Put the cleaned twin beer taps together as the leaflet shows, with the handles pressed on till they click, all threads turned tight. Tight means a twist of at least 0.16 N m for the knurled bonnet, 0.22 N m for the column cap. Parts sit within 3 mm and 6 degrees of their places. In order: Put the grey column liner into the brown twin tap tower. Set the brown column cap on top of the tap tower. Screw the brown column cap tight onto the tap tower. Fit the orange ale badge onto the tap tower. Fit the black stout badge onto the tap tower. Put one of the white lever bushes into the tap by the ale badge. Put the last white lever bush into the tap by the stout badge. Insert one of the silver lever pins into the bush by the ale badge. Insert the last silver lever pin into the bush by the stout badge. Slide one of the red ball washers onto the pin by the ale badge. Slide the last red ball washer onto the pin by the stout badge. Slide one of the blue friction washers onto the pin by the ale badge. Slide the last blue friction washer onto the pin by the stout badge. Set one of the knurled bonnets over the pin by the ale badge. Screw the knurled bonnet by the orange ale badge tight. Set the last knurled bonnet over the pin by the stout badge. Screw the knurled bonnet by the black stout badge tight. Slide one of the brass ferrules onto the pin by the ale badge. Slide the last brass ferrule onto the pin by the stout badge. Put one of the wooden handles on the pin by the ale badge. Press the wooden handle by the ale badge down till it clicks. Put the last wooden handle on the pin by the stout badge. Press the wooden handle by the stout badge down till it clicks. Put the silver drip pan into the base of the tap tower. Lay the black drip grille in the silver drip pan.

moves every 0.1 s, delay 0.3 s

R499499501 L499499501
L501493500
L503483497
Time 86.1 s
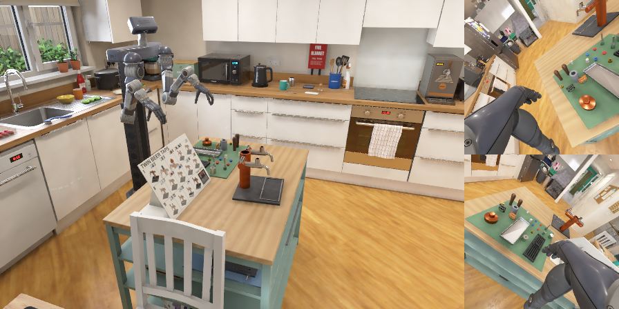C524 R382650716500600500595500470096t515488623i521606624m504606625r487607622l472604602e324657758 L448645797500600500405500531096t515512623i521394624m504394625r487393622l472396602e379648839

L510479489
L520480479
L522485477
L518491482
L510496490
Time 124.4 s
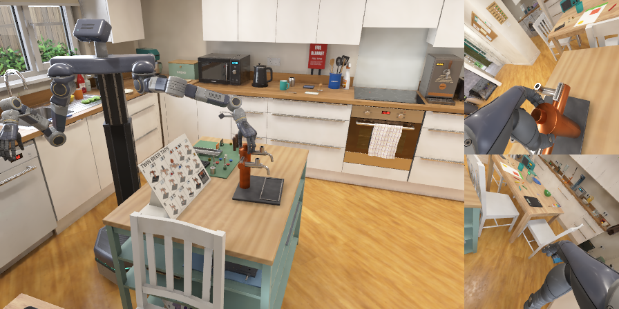C524 R243650595500600500521500402096t515488623i521606624m504606625r487607622l472604602e250657666 L517655618500600500455500589060t515492624i523417625m507418625r490457556l478458551e436581638

L498498501499510500500
hold
Lt499476497i500511499
hold
hold
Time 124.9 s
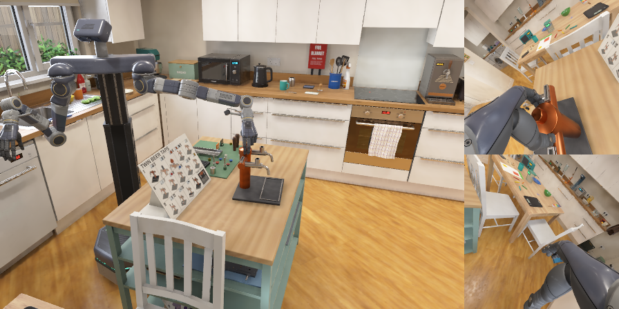C524 R243650595500600500521500402096t515488623i521606624m504606625r487607622l472604602e250657666 L517655618500600499490501600060t516492624i523417625m507418625r490457556l478458551e444586649

hold
hold
L498498502
hold
hold
Lt501485499i499507500m499508499
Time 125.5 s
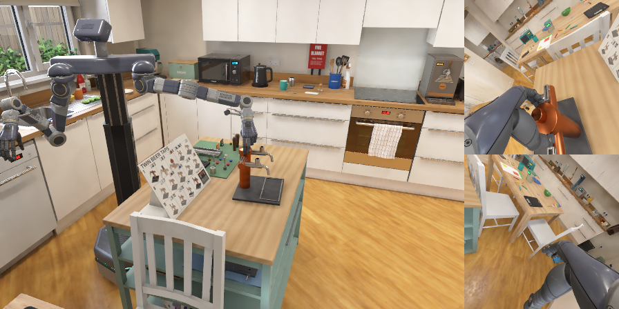C524 R243650595500600500521500402096t515488623i521606624m504606625r487607622l472604602e250657666 L517655618500600499490501599060t515492624i524417625m507418625r490457556l478458551e444586649

Lt500496500i500502500m500502500
Lt500501500i500499500m500499500
L499499501t500503500i500498500m501498500
Lt500504500i500497500m500497500
Lt500505500i500495500m500494500r500500501l500500501
Li500494500m500494500r500501504l500502504
Lt501502500m499496500l500501503
Lr500502507l500501504
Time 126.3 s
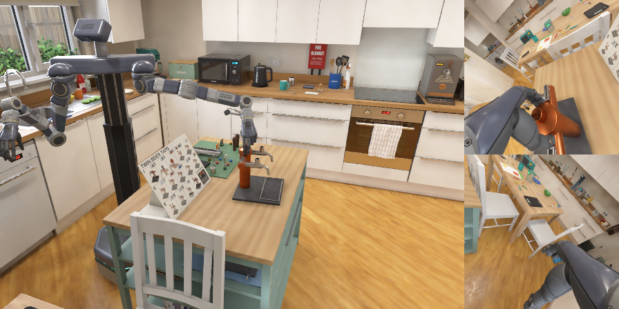C524 R243650595500600500521500402096t515488623i521606624m504606625r487607622l472604602e250657666 L517655619500600499490501599067t514495624i524414626m507414626r490457556l478458551e444586649

Lr500500504
Lt500499500r500500504l501502504
L498498501501500500500r500500502
L498498500501495500500r500500502l501501503
L499498500500481500500e485486479
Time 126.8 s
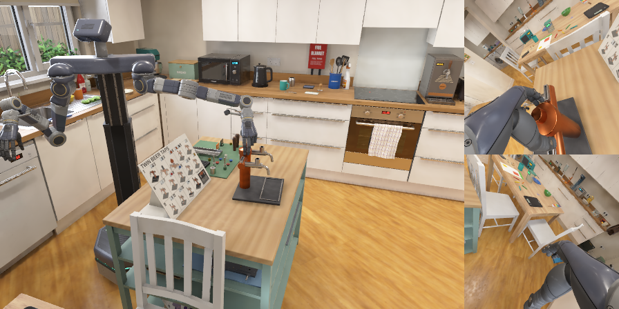C524 R243650595500600500521500402096t515488623i521606624m504606625r487607622l472604602e250657666 L517655619500600499490501599074t515498624i524409626m506409626r490459563l478460556e444586649

L499498500500468500500r500501501
L498498500500461500500r500501501l500500501
L498498501501457500500e465489466
L499499501501455500500
L499500502501456500500e466504473
